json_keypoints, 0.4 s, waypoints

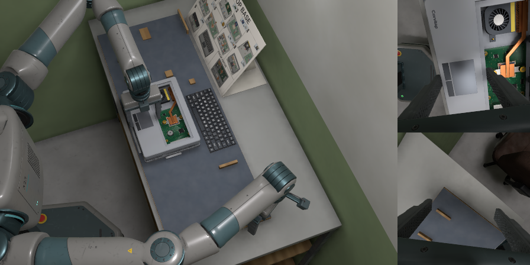R 796 -152 1069, 0 0 -100, -72 -70 0, 128. L 451 298 917, 0 0 -100, 97 23 0, 91. Base. Camera 525 -632 2510, 6 47 -88, 99 -11 1
{"right": {"points": [796.2, -152.1, 1189.2, 849.3, -100.5, 1069.2, 743.4, -204.0, 1069.2]}, "left": {"points": [450.6, 298.0, 1036.9, 504.5, 310.5, 916.9, 396.9, 285.0, 916.9]}, "base": [0.0, 0.0, 0.000]}

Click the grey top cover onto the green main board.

{"right": {"points": [796.8, -152.7, 1188.7, 849.8, -101.0, 1068.7, 744.0, -204.5, 1068.7]}, "left": {"points": [450.6, 297.6, 1030.5, 499.1, 310.5, 910.4, 401.5, 286.6, 910.5]}, "base": [0.0, 0.1, 0.000]}
